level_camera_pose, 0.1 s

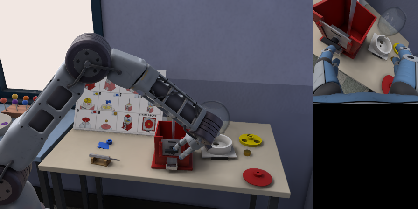R 138 588 982, 1 64 77, 85 -41 33, 126, tips 19 -79 144, 18 79 144, -18 78 144, -18 -78 144. Base. Camera 728, -1 41 91, 100 1 0
R534647495501564577585459533126t500500500i500500500m500500500r500500500 B500500500

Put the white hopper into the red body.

R542642498507572569595473517126t500499500i500501500r500499500
